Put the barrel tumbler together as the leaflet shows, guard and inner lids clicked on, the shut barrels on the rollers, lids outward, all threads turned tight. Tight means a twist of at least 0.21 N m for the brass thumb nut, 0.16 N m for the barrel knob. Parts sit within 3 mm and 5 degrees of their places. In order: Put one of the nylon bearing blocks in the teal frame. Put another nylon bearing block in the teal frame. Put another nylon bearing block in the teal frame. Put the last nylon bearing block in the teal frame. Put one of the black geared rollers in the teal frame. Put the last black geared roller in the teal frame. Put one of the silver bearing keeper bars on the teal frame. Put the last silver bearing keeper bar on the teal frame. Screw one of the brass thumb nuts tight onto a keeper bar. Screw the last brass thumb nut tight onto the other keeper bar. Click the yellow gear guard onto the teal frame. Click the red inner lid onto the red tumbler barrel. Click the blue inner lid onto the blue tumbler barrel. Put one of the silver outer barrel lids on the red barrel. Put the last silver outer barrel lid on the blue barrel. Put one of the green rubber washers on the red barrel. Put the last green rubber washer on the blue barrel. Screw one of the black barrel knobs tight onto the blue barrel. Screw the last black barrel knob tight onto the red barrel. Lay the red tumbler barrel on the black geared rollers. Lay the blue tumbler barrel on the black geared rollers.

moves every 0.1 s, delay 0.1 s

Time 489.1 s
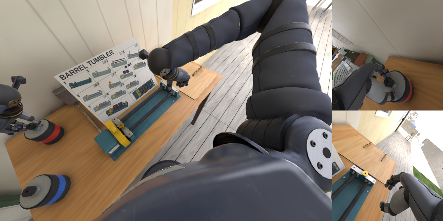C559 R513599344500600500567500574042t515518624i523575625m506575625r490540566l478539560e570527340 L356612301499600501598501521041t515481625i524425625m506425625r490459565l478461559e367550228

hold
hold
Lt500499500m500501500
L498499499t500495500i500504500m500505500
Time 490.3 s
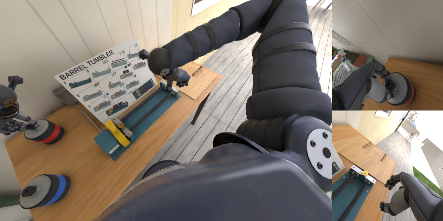C559 R513599344500600500567500574042t515518624i523575625m506575625r490540566l478539560e570527340 L354611301499600500598500520026t515476625i524435625m506436626r490459565l478461559e367550227

L500503500500505500500t500499500i500504500m500499500
L500502500500525500500t500499500i500505500
L500501500500545499500t500495500i499503499m500502500
L501500499500555499500t501487497i499506498m500506498r500500498l501499498
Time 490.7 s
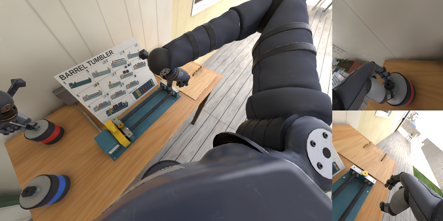C559 R513599344500600499567500574042t515518624i523575625m506575625r490540566l478539560e570527340 L353612301500600500600500495025t515477624i524438626m506436626r490459565l478461559e366550222

L501500499500557500500t501480495i498509497m499509497r500500497
L501500499500551501500t500480494i498511496m499509496l501499497
L500500499501545500500t499480494i498512496m499511496r500500497
L500500499501541499500i498513496r500500497l501500498
